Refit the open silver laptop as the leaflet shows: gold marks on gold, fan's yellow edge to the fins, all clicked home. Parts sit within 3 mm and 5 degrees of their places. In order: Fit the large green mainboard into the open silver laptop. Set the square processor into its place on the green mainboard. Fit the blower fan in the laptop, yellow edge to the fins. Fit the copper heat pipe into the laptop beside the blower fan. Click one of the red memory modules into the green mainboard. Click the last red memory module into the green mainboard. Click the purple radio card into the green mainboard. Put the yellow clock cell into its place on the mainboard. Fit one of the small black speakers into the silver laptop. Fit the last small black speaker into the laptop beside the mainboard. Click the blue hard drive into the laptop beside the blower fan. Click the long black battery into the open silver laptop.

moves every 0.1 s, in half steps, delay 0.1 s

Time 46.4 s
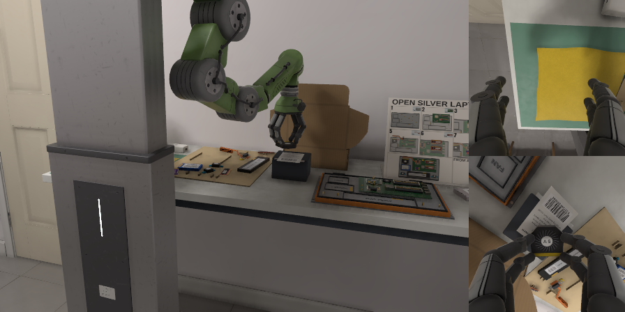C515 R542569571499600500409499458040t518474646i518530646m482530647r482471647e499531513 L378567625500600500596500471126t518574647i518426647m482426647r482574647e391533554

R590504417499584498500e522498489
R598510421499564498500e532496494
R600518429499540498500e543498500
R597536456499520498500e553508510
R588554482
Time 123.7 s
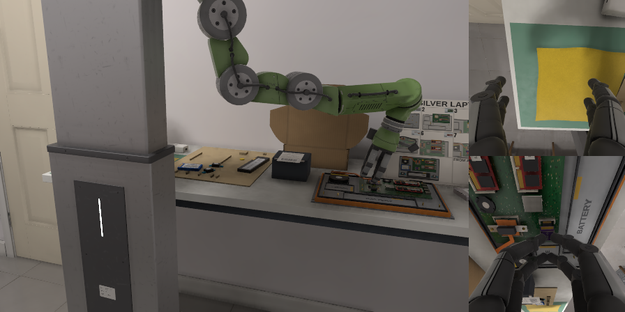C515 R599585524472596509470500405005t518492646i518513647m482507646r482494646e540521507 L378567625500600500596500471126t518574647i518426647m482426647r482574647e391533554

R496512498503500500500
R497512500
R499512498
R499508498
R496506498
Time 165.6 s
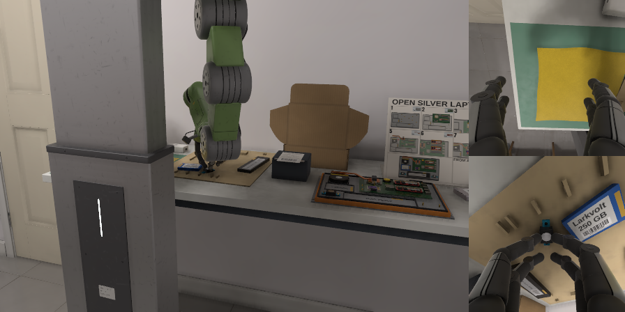C515 R477593578517597515434500575013t518485647i518514646m482513646r482488646e488555499 L378568625500600500596500471126t518574647i518426647m482426647r482574647e391533554

Rm500496500r500505500
Rm500496500r500505500
Rm500496500r500504500
Rt500501500m500499500r500501500
Rt500505498i500493498m500494497r500506497
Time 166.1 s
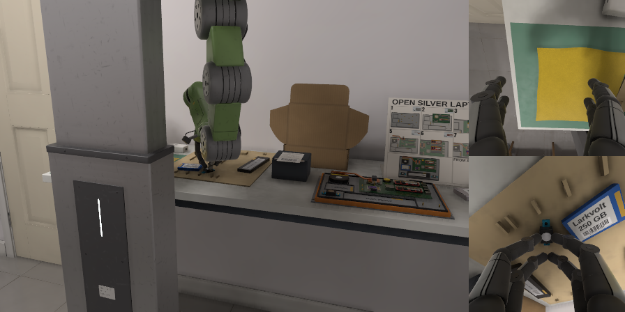C515 R477593578517597515434500575013t518485647i518514646m482508647r482494647e488555499 L378568625500600500596500471126t518574647i518426647m482426647r482574647e391533554

R500498497t500507498i500492497m500492496r500508496
Ri500492497r500508496
R502496499t500505498i500492497m500491496r500509496
R502488499t500505498i500491497m500490496r500510495
R500480497500500500500t500506497i500490496m500489495r500511494
R500474497t500504498i500494497m500492496r500508496
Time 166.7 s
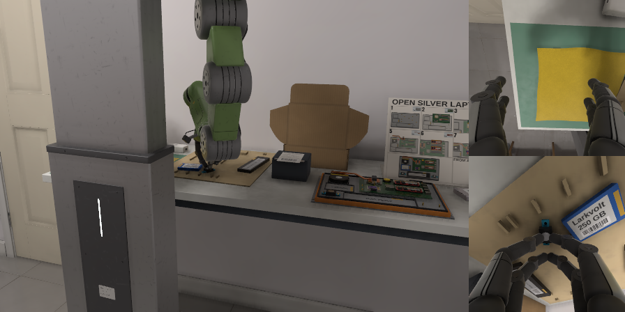C515 R477592579517597515434500575007t518489646i518511645m482507646r482495646e487555499 L378568625500600500596500471126t518574647i518426647m482426647r482574647e391533554

R500472497t500503499i500495498m500494497r500506497
R502472499
R502474499
R502480499
R500488497
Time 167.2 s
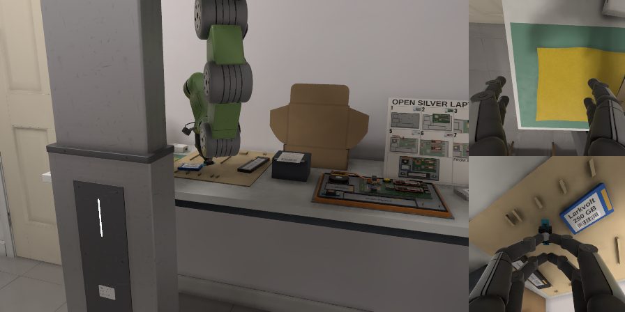C515 R477585578517597515434500575007t518488646i518511645m482507646r482495646e487553501 L378567625500600500596500471126t518574647i518426647m482426647r482574647e391533554

hold
hold
hold
R514482501500502500500
R534466502500504500500
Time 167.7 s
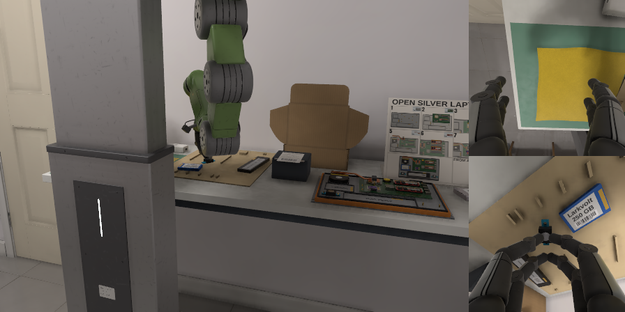C515 R477584578517598514434500575007t518488646i518511645m482507646r482495646e487552501 L378568625500600500596500471126t518574647i518426647m482426647r482574647e391533554

R562454507500508500500
R586448511500512500500
R604442513500516500500
R614442515499520498500t500504498i500494498m500492497r500508496
R619442516499522498500t500506498i500492497m500490496r500510496
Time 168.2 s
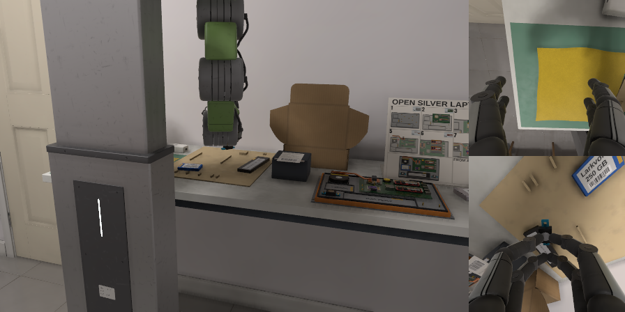C515 R498570581518598513442500582007t518488646i518511645m482507646r482495646e487546504 L378567625500600500596500471126t518574647i518426647m482426647r482574647e391533554

R621444515499522498500t500507497i500491496m500489495r500512495
R623448508500524497500t500508497i500489495m500487494r500513494
R625452501502526499500t500509496i500487494m500486493r500515492
R627462488500528497500m500485493r500515492
R627474475500528497500
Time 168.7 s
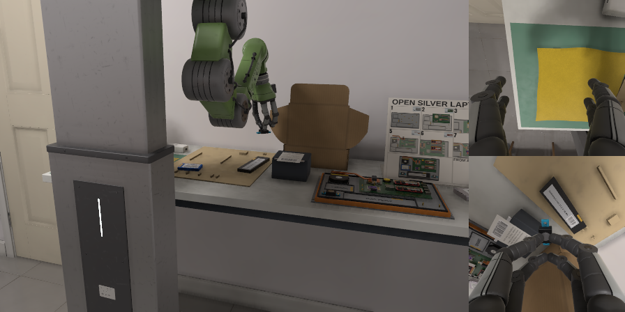C515 R530557583519598508461500592006t518489646i518511645m482506646r482496646e493536515 L378568625500600500596500471126t518574647i518426647m482426647r482574647e391533554

R622490458499528498500
R618506441499528498500
R606522424499530498500
R591536413500530497500
R582546405500528497500
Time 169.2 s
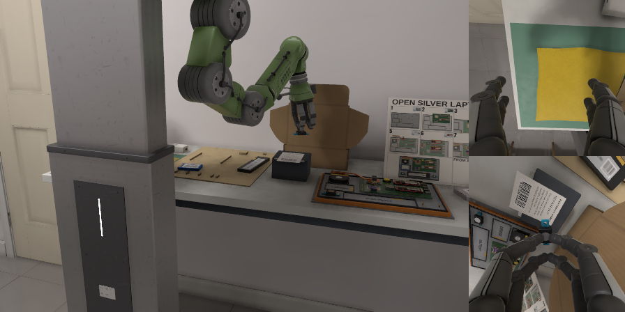C515 R560558569521598502486501599006t518489646i518511645m482506646r482496646e503534518 L378567625500600500596500471126t518574647i518426647m482426647r482574647e391533554

R577548402499528498500
R575548401499528498500
R578544404499526498500
R582542403499524498500
R586536404499524498500
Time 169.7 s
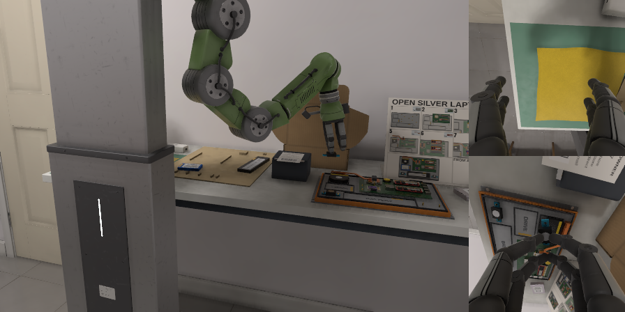C515 R581570543520598497511501599006t518489646i518511645m482506646r482496646e508544511 L378567625500600500596500471126t518574647i518426647m482426647r482574647e391533554

R589530407499522498500
R593524409499520498500
R596520412499518498500
R599514412500514500500
R601510415499508498500
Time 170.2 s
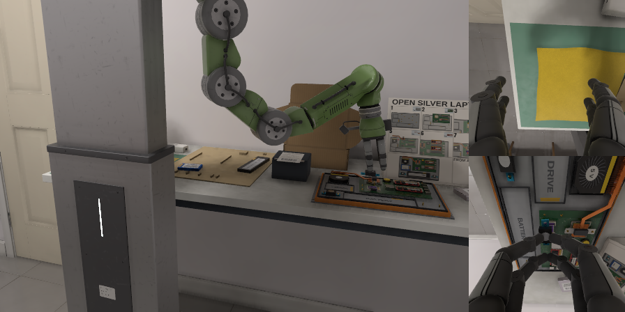C515 R605578519519598492529502596006t518489646i518511645m482506646r482496646e521545508 L378567625500600500596500471126t518574647i518426647m482426647r482574647e391533554

R603508417500504497500
R596510422
R587514430
R569520443
R551524458
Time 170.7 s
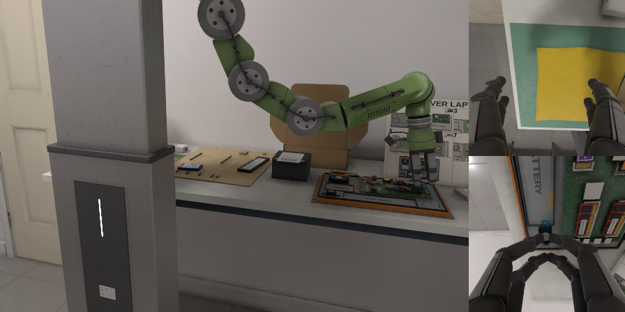C515 R630582498518598492531502595006t518489646i518511645m482506646r482496646e541536501 L378567625500600500596500471126t518574647i518426647m482426647r482574647e391533554

R532522475
R515518490
R504512499
Rt500506497i500491496m500490495r500510495
Rt500503499i500496499m500494498r500506498
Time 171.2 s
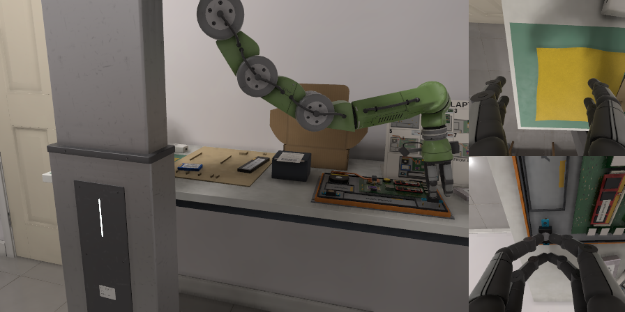C515 R636587493519598492531502595006t518489646i518511645m482506646r482496646e547533498 L378567625500600500596500471126t518574647i518426647m482426647r482574647e391533554

hold
hold
Rr500507497
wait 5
R494496500
hold
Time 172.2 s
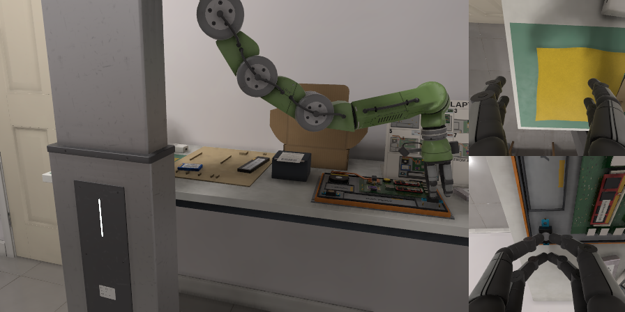C515 R636587493519598492531502595006t518489646i518511646m482507646r482495646e547533499 L378567625500600500596500471126t518574647i518426647m482426647r482574647e391533554

hold
hold
R497502500499500498500
R497506500499498498500
R497508500499498498500
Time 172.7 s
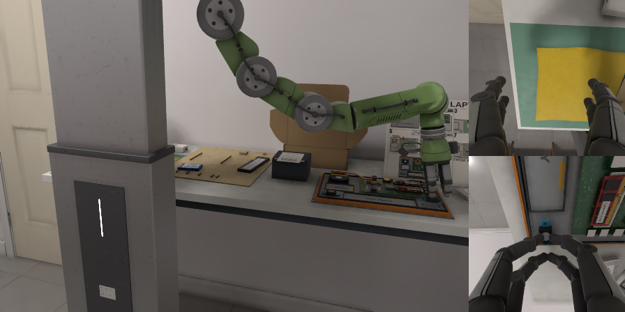C515 R635587493520598491531502595006t518489646i518511646m482507646r482495646e546533499 L378567625500600500596500471126t518574647i518426647m482426647r482574647e391533554

R497508500
R496508498
R497508497
R497506497
R497502500i500495498
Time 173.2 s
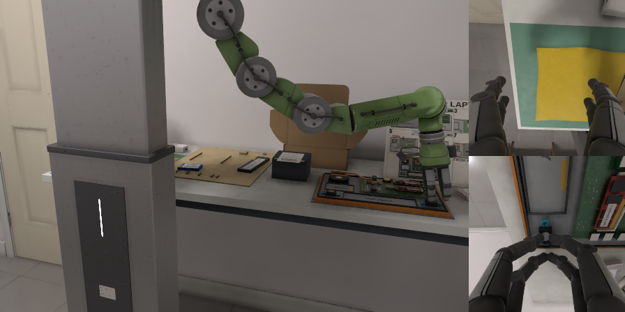C515 R635590493520598491530502595006t518489646i518511646m482507646r482495646e546534499 L378567625500600500596500471126t518574647i518426647m482426647r482574647e391533554

hold
hold
hold
hold
R499498498
hold
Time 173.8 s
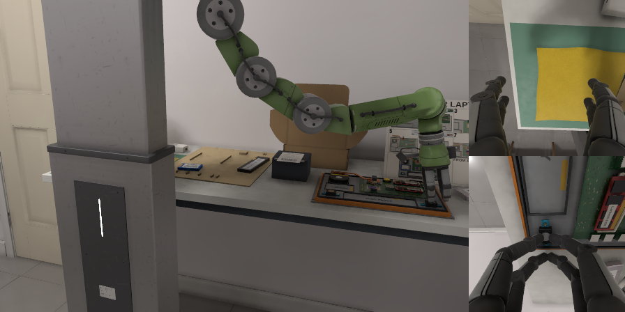C515 R635590493520598491530502595006t518489646i518511646m482507646r482495646e545535499 L378567625500600500596500471126t518574647i518426647m482426647r482574647e391533554

hold
Ri500496498m500494497r500506497
R497496500t500497500i500502500m500501499r500499499
R497494500t500487500i500513500m500515500r500484500
R499492498t500481501i500520501m500523501r500475501
R499490498t500483501i500518501m500522501r500476501
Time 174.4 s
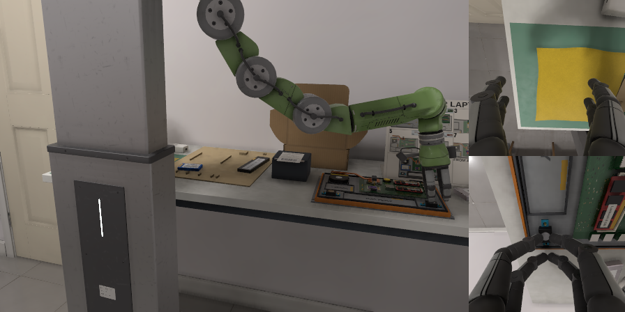C515 R635590493520598491530502595012t518485646i518513646m482510646r482492646e545535499 L378567625500600500596500471126t518574647i518426647m482426647r482574647e391533554

R497486500t500491500
R491476508500498500500
R480468520500494500500i500502500
R458466547501484502500
R438470572500474503500
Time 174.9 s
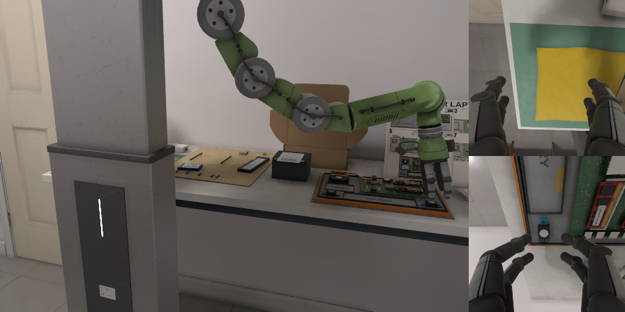C515 R634585495521597492528502596046t518469647i518531647m482531647r482468647e544535500 L378567625500600500596500471126t518574647i518426647m482426647r482574647e391533554

R424474592500464503500
R418478600501458504500
R417480603501452504500
R416482604500448506500
R414484603500444506500
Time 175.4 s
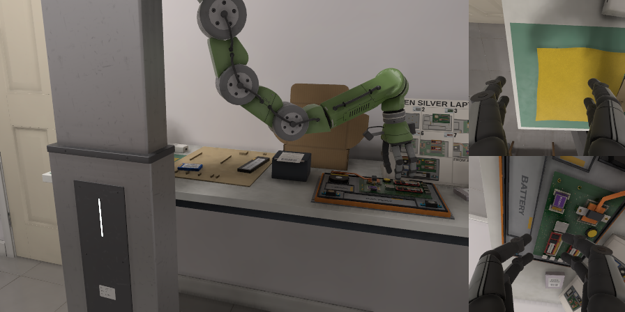C515 R615579519520598498496502600047t518469647i518531647m482532647r482468647e531541507 L378567625500600500596500471126t518574647i518426647m482426647r482574647e391533554

R414484603500440506500
R413482601500438506500
R410482601500436506500
R408484598498434507500
R405486595498430507500
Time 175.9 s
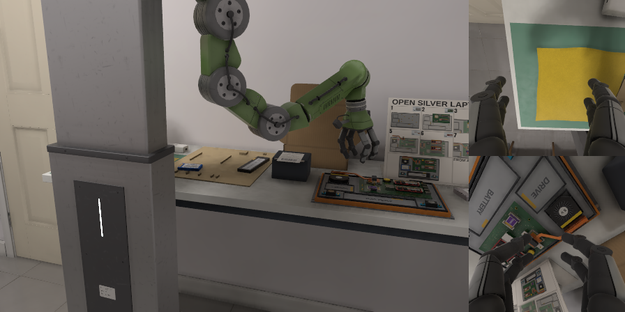C515 R593574546515599507446503584047t518469647i518531647m482532647r482468647e519543513 L378567625500600500596500471126t518574647i518426647m482426647r482574647e391533554

R401486591498428507500
R397486586497428505500
R393488582495428504500
R390488574497428503500
R383492567497428503500
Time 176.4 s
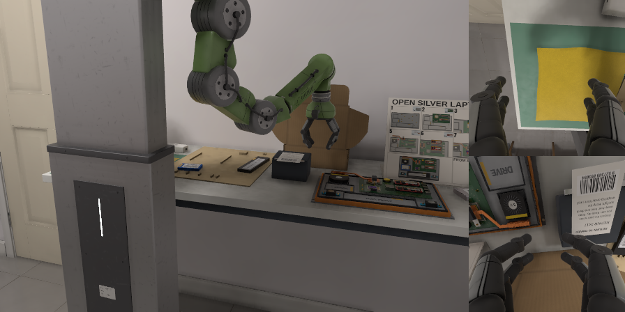C515 R568571570506599509406502535047t518468647i518531647m482532647r482468647e510540518 L378567625500600500596500471126t518574647i518426647m482426647r482574647e391533554

R379494559495428504500
R376498549495430504500
R372502539497430503500
R369508529496432501500
R368510522497434500500
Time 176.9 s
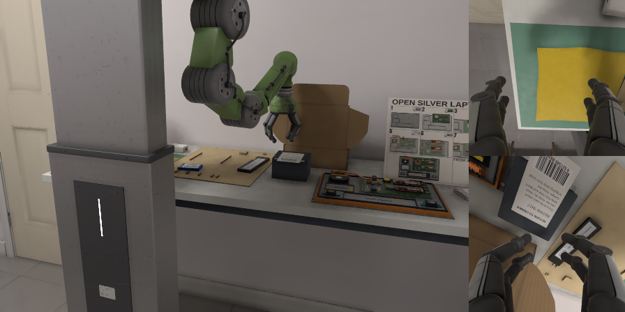C515 R536570585499600507404501472047t518468647i518531647m482532647r482468647e500536520 L378567625500600500596500471126t518574647i518426647m482426647r482574647e391533554

R366516513497434500500
R366520504497438500500
R367522499497440500500
R369524492497444500500
R369526489497448500500
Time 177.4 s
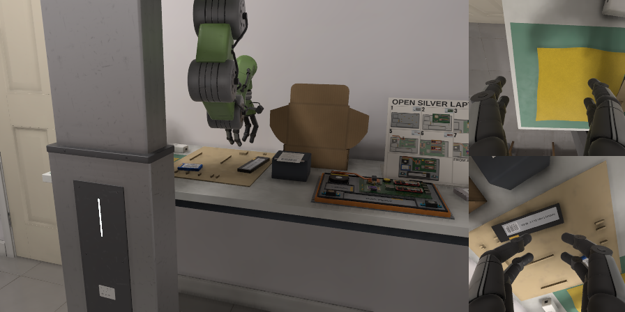C515 R501574589499600502435501424047t518468647i518531647m482532647r482468647e490537516 L378567625500600500596500471126t518574647i518426647m482426647r482574647e391533554

R370528488497452500500
R378528487500458500500
R388528486500464500500
R406526489500472500500
R427524492498480501500
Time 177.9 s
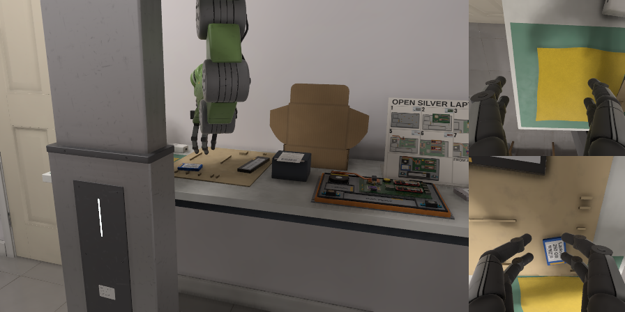C515 R468581586501600500472500404047t518468647i518531647m482532647r482468647e484540514 L378568625500600500596500471126t518574647i518426647m482426647r482574647e391533554

R455522494500488503500
R478518496
R493510498
hold
hold
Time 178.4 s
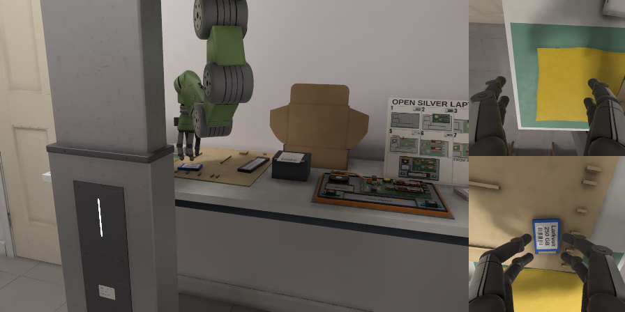C515 R457587585500600499482499402047t518468647i518531647m482532647r482468647e482543515 L378568625500600500596500471126t518574647i518426647m482426647r482574647e391533554

hold
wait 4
R502500496
R505500496
hold
hold
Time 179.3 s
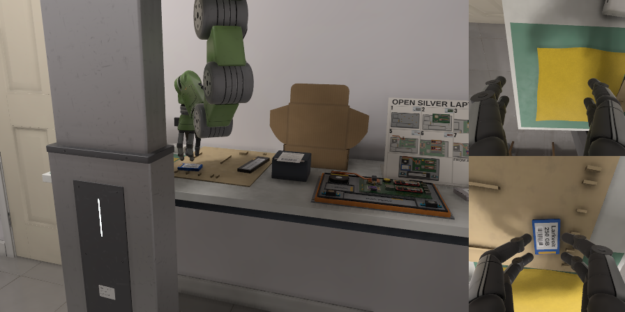C515 R457587585500600499482499402047t518468647i518531647m482532647r482468647e482543515 L378568625500600500596500471126t518574647i518426647m482426647r482574647e391533554

hold
R502516499
R503530497502500499500
R503532497
R500526497
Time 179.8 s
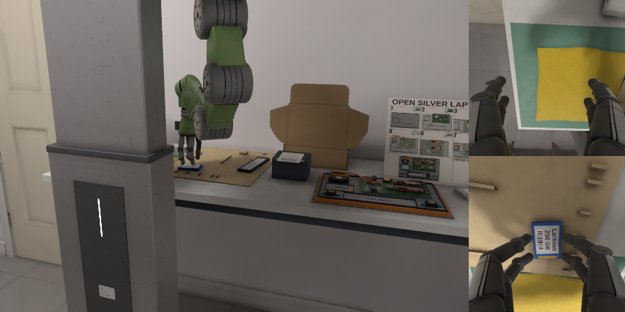C515 R458591585500600500482500402047t518468647i518531647m482532647r482468647e482544514 L378568625500600500596500471126t518574647i518426647m482426647r482574647e391533554

R500520497
R502512496
R503504497
hold
R502502499
Ri500501500
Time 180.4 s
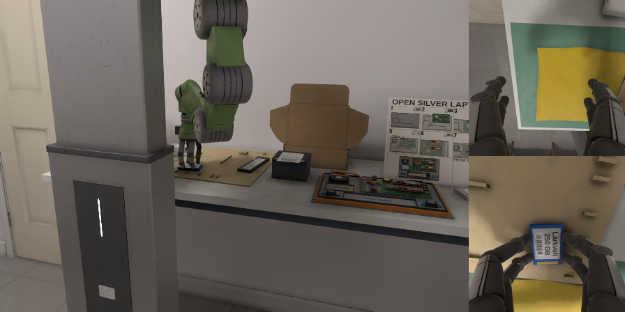C515 R458594585500600500482500402047t518468646i518531647m482532647r482468647e482546514 L378568625500600500596500471126t518574647i518426647m482426647r482574647e391533554

Ri500497500m500497500
Ri500495500m500495500
hold
Ri500495500m500495500
Ri500495500m500495500r500501500
Ri500495500m500494500
Ri500494500
hold
Rm500493499
Ri500493499
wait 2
Rm500498500
Rt500504499i500493498m500493498r500507498
Rt500511498i500483495m500483495r500517496
Rt500517495i500475491m500475491r500525492
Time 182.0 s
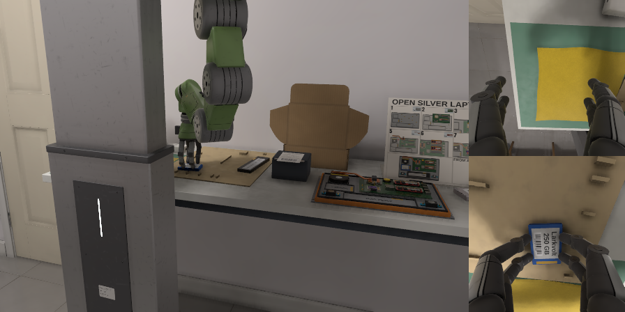C515 R458594585500600499482500402042t518469646i518527647m482527647r482468647e482546514 L378567625500600500596500471126t518574647i518426647m482426647r482574647e391533554

Rt500515495i500473490m500473490r500525492
R503502500
R503498500
R502490499
R502482499
R500474497
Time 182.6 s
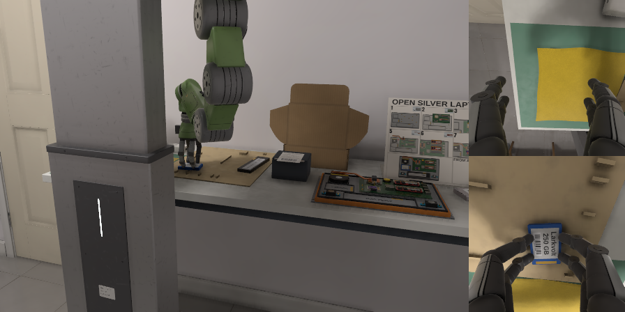C515 R458593585500600500482500402038t518472646i518526647m482526647r482470646e482546514 L378568625500600500596500471126t518574647i518426647m482426647r482574647e391533554

R500470497
R500468497
R500472497
R502480499
R502490499
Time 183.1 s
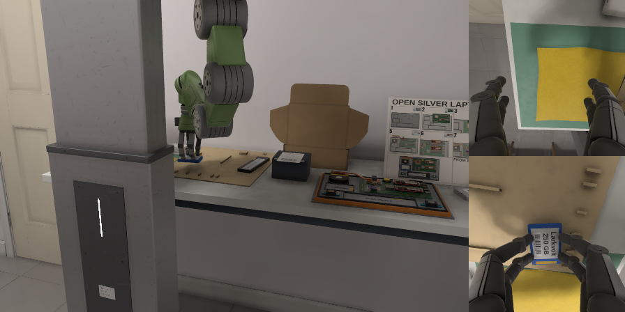C515 R458586585500600500482500402038t518472646i518526647m482526647r482470646e482543515 L378567625500600500596500471126t518574647i518426647m482426647r482574647e391533554

hold
R500498497
hold
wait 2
R514482501
R532464504
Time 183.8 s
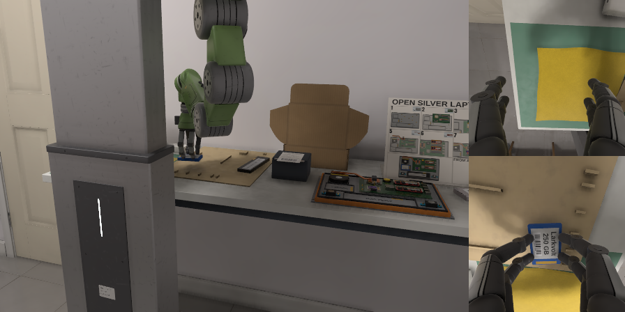C515 R458585585500600500482500402038t518472646i518526647m482526647r482470646e482542515 L378568625500600500596500471126t518574647i518426647m482426647r482574647e391533554

R562454510500504500500
R588452514500512500500
R609452517500532500500
R624456515500554500500
R631464505499570498500
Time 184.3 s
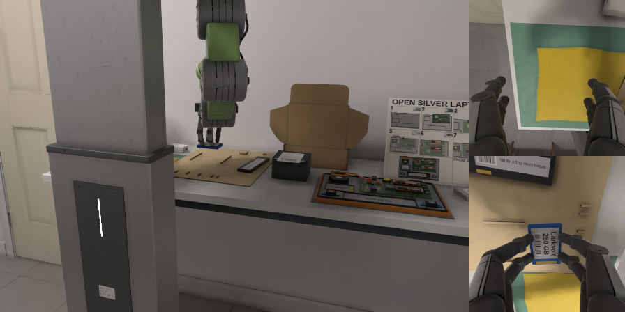C515 R478573589500600500466500406038t518472646i518526647m482526647r482470646e485536516 L378568625500600500596500471126t518574647i518426647m482426647r482574647e391533554

R631472493499580498500
R629476481500586497500
R628482474500592497500
R624486467499594498500
R619490463499596498500
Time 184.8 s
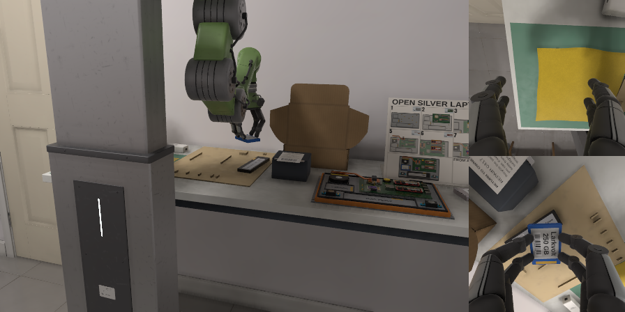C515 R512567585500600500411500454038t518472646i518526647m482526647r482469646e492532516 L378567625500600500596500471126t518574647i518426647m482426647r482574647e391533554

R613492463499596498500
R609494461500596497500
R608496457500596497500
R607498453499594498500
R606500448499594498500
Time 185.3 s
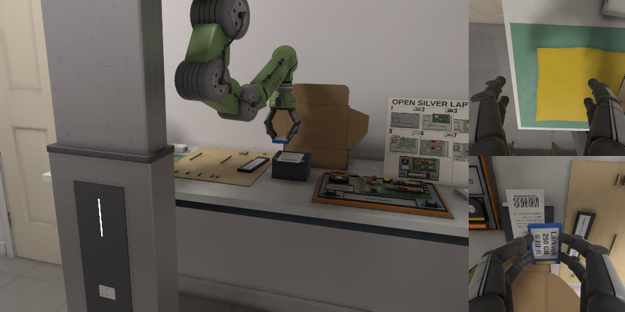C515 R541565575499600500407500537038t518472646i518526647m482526647r482469646e499531516 L378567625500600500596500471126t518574647i518426647m482426647r482574647e391533554

R603506442499594498500
R600512435500594500500
R595516423502594499500
R583526410500590497500
R568538399499584498500
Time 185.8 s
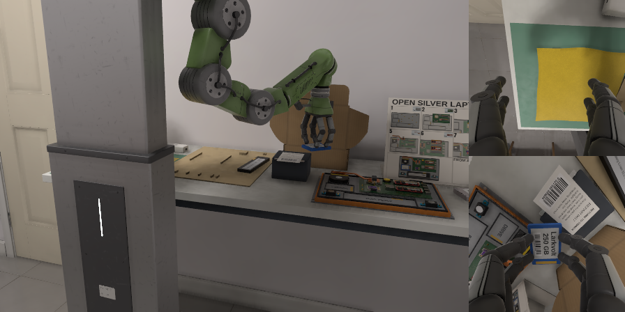C515 R567569558499600501467499594038t518472646i518526647m482526647r482469646e509533516 L378567625500600500596500471126t518574647i518426647m482426647r482574647e391533554

R552548395499576498500
R537550402499564498500
R524550421499548498500
R515548444499532498500
R507538468499518498500
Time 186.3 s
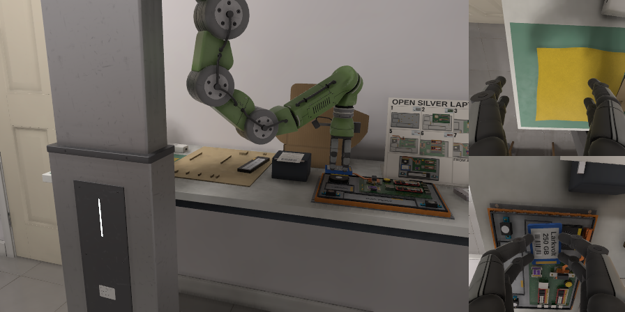C515 R578581534499600501525499597038t518472646i518526647m482526647r482469646e511544508 L378567625500600500596500471126t518574647i518426647m482426647r482574647e391533554

R503526485499510498500
R500514494
hold
hold
Re492456497
Re492456497
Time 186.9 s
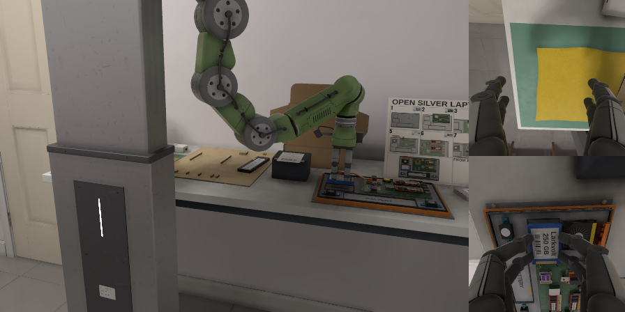C515 R579587531500600500531500595038t518472646i518526647m482526647r482469646e511549507 L378567625500600500596500471126t518574647i518426647m482426647r482574647e391533554

Re492456497
Re492456497
Re492456497
Re492456497
Re492456497
Re492456497
Re492456497
Re492456497
Re492456497
hold
R497498500
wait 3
R496500495
R495502494
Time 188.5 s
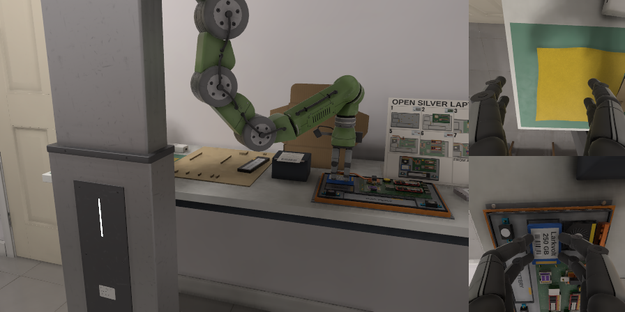C515 R579587531500600500531500595038t518472646i518526647m482526647r482469646e510549507 L378567625500600500596500471126t518574647i518426647m482426647r482574647e391533554

R496504495
R496506495e497498500
R497508497e497498500
R497512497e497502500
R499514498e499504498
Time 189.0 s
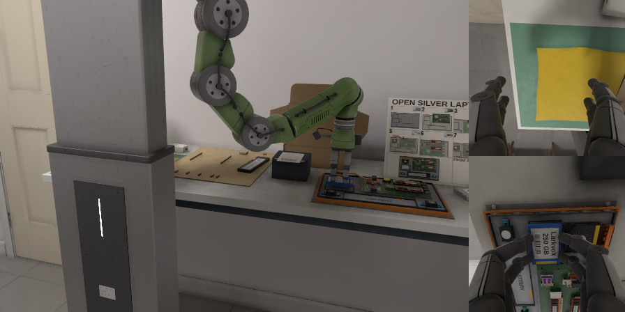C515 R578588531500600500531500595038t518472646i518526647m482526647r482469646e509549506 L378567625500600500596500471126t518574647i518426647m482426647r482574647e391533554

R499512498
R499508498
R499504498
R499502498
hold
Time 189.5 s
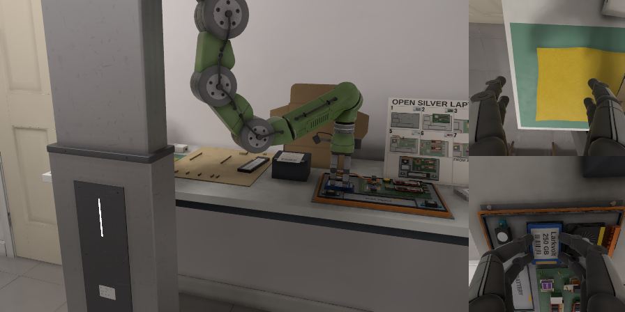C515 R578591531500600500531500595038t518472646i518526647m482526647r482469646e509550506 L378567625500600500596500471126t518574647i518426647m482426647r482574647e391533554

hold
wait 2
R499506498e504512502
R499512498e501514502
R497520497
R497528497
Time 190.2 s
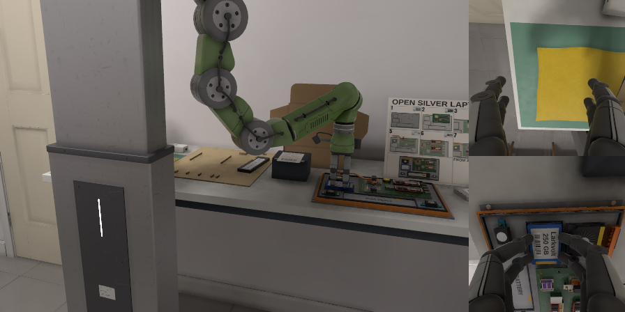C515 R579591531501600500531499595038t518472646i518526646m482526647r482469646e509551506 L378567625500600500596500471126t518574647i518426647m482426647r482574647e391533554

R497534497500500503500
R497538497
hold
hold
hold
R496526495
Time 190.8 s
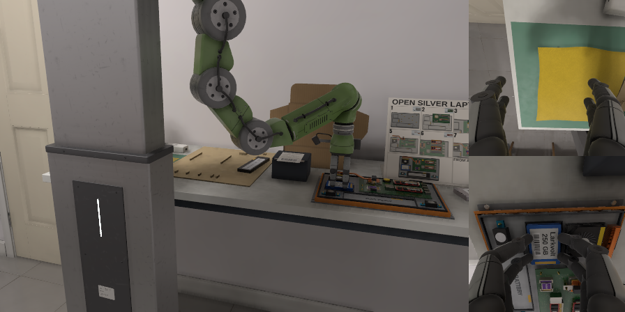C515 R579592531501600500531499595038t518471645i518525646m482525646r482468645e509552506 L377568625500600500596500471126t518574647i518426647m482426647r482574647e391533554

R496514495
R496506495
R496500495
R496496495
hold
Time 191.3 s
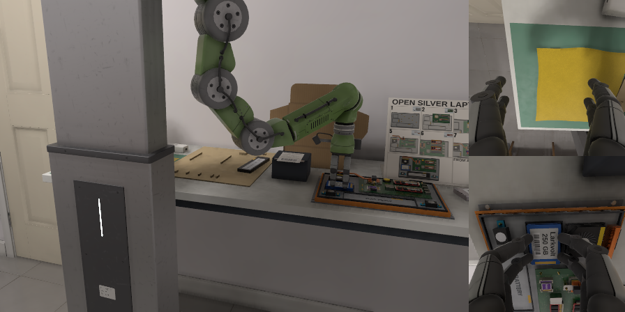C515 R579592531500600500531500595038t518471646i518525646m482525646r482468646e509551506 L378568625500600500596500471126t518574647i518426647m482426647r482574647e391533554

hold
R497496497
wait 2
Rt500514497i500477492m500477492r500524494
R499494498t500507499i500489497m500488497r500515498
R499492498t500500501i500502500m500501500r500504500
R499490498t500497500i500506500m500506500r500499500
